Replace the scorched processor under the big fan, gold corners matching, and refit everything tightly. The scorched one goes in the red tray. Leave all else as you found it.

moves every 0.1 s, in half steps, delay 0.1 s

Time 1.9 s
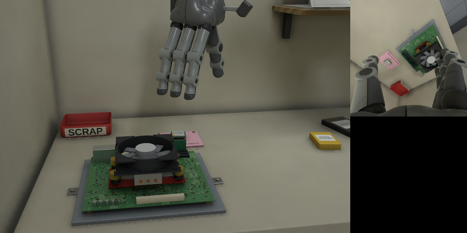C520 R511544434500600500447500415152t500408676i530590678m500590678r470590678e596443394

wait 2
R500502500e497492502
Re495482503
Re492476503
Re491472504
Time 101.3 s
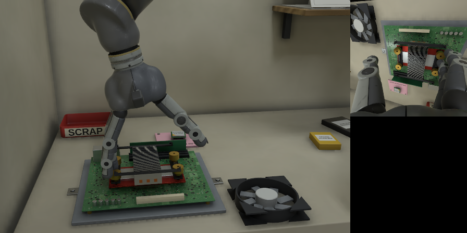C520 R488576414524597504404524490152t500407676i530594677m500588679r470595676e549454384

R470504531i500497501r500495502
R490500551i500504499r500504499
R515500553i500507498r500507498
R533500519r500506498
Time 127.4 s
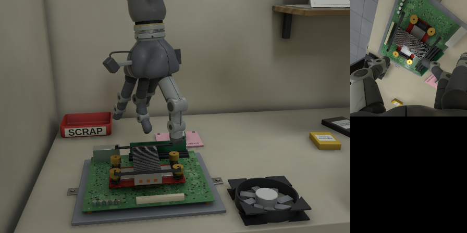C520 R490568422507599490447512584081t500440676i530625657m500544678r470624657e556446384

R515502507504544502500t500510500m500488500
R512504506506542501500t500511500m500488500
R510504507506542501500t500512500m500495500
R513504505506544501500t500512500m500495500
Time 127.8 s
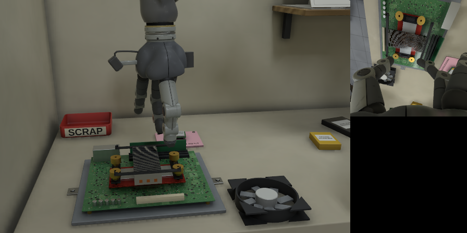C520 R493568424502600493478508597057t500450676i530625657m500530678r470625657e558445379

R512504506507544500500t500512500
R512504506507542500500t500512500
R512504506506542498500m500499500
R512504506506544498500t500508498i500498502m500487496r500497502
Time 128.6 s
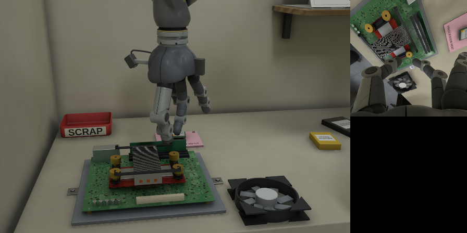C520 R498570426500600501543499590026t500471675i530622660m500520677r470623658e557446370

R500514500t500499501i500503497
hold
Ri500504497
Rm500501500
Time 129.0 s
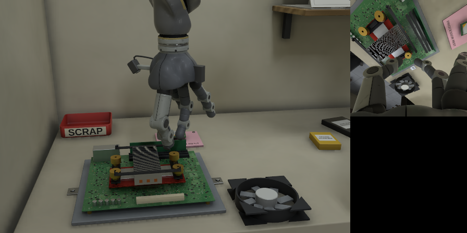C520 R498573427501600501548499588029t500473676i530622659m500524678r470624657e556448369

Ri500502498
hold
hold
R498512501500504500500
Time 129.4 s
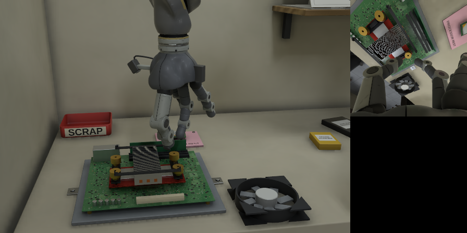C520 R498573427501600501547498588030t500472676i530625657m500525678r470624657e556448369

R498526501500508500500
R498532501500510500500
R500530500500512500500
R501526502500512500500
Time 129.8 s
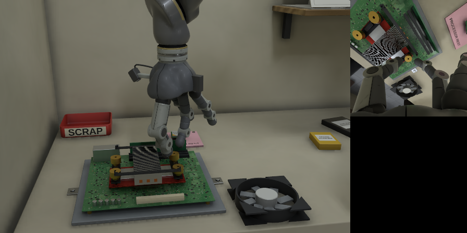C520 R498579427501600501553498585030t500472676i530625657m500525678r470624657e553450369

R500522500500510500500
R500512500
R500504500
hold
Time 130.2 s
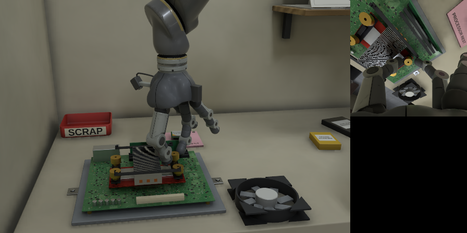C520 R498583427501600501558498582030t500472676i530625657m500525678r470624657e551453369

hold
Rt500505500m500496500
Rt500506500m500495500
Rm500495500
Rt500506500m500495500
Rt500502499m500497499r500500501
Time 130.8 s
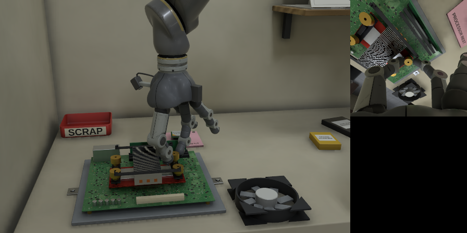C520 R498583427501600501558498582021t500477676i530625657m500521678r470624657e551453369

Rt500506497i500495504m500491496r500498502
Rt500511495i500493506m500483493r500494505
Rt500514494i500493506m500480491r500491507
R500500500500498500500t500513495i500492506m500481492r500491507
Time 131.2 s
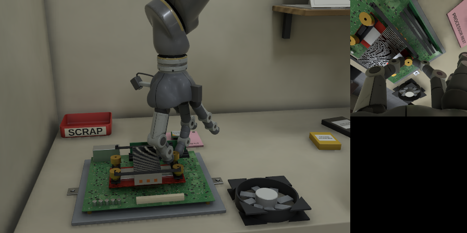C520 R498583427501600501558498582017t500479675i530621660m500519677r470621660e551453369

R500498500500486500500t500513495i500492506m500480492r500494504
R500496500500474500500i500492506r500497502
R500498500500468500500i500492505e506492505
R501498502500468500500i500492505r500502499
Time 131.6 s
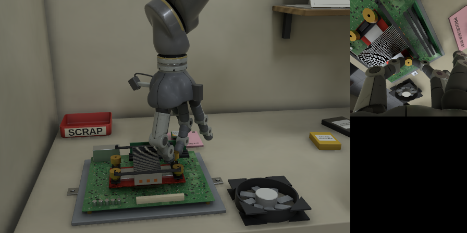C520 R498582427501600501549498587016t500479675i530612667m500518677r470606671e551452370

R500496500500480500500i500492505
R500496500i500492505
hold
hold
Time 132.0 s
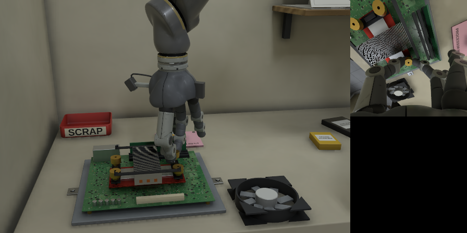C520 R498582427501600502534498594016t500479675i530603673m500518677r470607671e552451371

R500488500
R501474502
R503458500
R510448500500504500500
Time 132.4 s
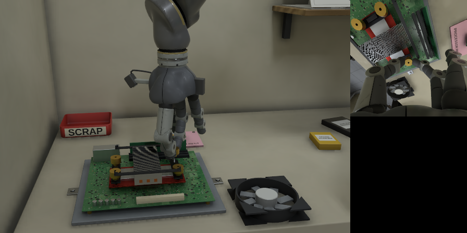C520 R498579427501600502535498594016t500479675i530599675m500518677r470608670e553450371

R538456502500518500500
R570472502500530500500
R592488506500540500500
R604496505499546498500
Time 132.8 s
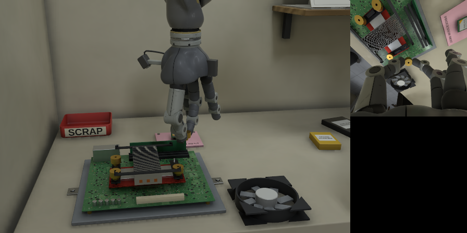C520 R506570427500600502546498589016t500479675i530599675m500518677r470608670e562442369

R608500504499548498500
R607502505500548497500
R588512504500540497500e522488489
R566526503502528499500e504498495
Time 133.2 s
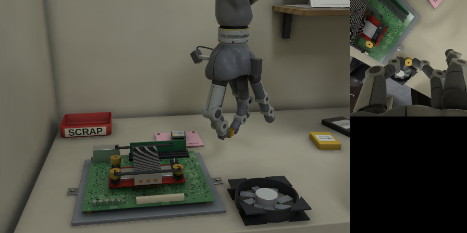C520 R530570428501600501575499566016t500479675i530599675m500518677r470608670e572435367

R541538503502518499500e485508503
R524546503499510498500e469518508
R511556502499506498500e458528513
R503562500
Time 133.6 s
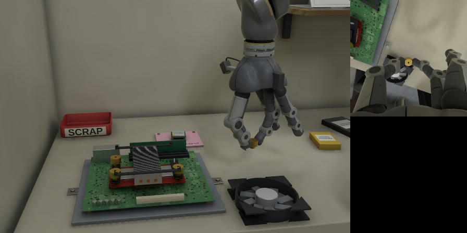C520 R541578429501600501585499553016t500479675i530599675m500518677r470608670e570436368

R500554500
R500540500
R500520500
hold
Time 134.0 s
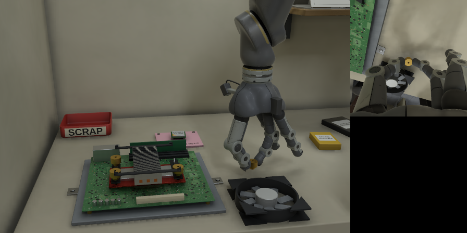C520 R541590429502600501585498552016t500479675i530599675m500518677r470608670e561443372

hold
hold
R500500500
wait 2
R498506501500500497500
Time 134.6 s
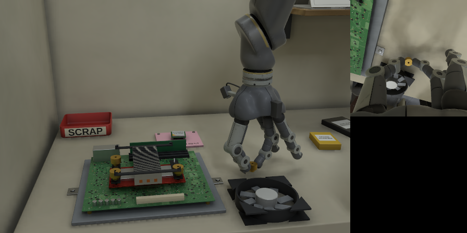C520 R541590429502600501585498552016t500479675i530599675m500518677r470608670e561443372

R497512500504498495500
R497512500
R500510500
hold
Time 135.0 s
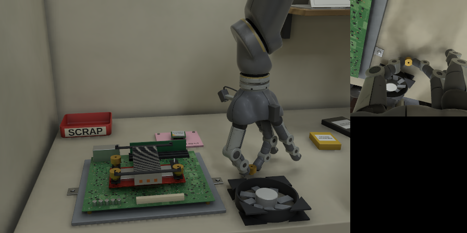C520 R540592429504600502585495553016t500479675i530599675m500518677r470608670e558445371

hold
R499500498
hold
Rt500510497m500485495
